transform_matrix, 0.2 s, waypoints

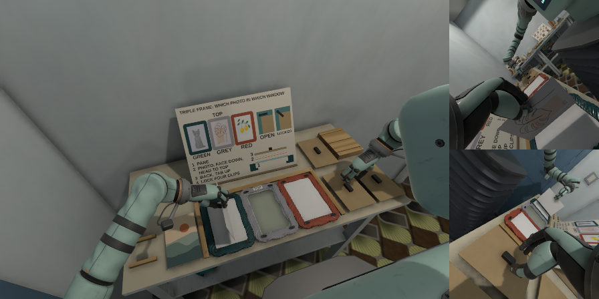R 378 -295 63, 0 0 -100, -1 100 0, 30, tips 13 18 104, 17 61 105, 3 61 105. L 385 163 127, -2 -36 -93, 3 93 -36, 0, tips 13 -37 103, 18 -48 105, 3 -49 105. Base. Camera 82 198 659, 69 -14 -71, -27 -96 -7
right matrix: -1.000 -0.009 0.003 0.378 -0.009 1.000 0.005 -0.295 -0.003 0.005 -1.000 0.063; gripper: 0.030; thumb: 0.013 0.018 0.104; index: 0.017 0.061 0.105; middle: 0.003 0.061 0.105
left matrix: -0.999 0.028 -0.024 0.385 0.034 0.934 -0.356 0.163 0.012 -0.356 -0.934 0.127; gripper: 0.000; thumb: 0.013 -0.037 0.103; index: 0.018 -0.048 0.105; middle: 0.003 -0.049 0.105
base: 0.000 0.000 0.000

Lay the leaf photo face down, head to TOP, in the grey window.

right matrix: -1.000 0.006 0.000 0.378 0.006 1.000 0.002 -0.295 0.000 0.002 -1.000 0.063
left matrix: -0.999 0.036 -0.026 0.387 0.044 0.873 -0.486 0.107 0.006 -0.487 -0.874 0.125; thumb: 0.013 -0.039 0.103; index: 0.018 -0.047 0.105; middle: 0.003 -0.049 0.104
base: 0.000 0.001 -0.001
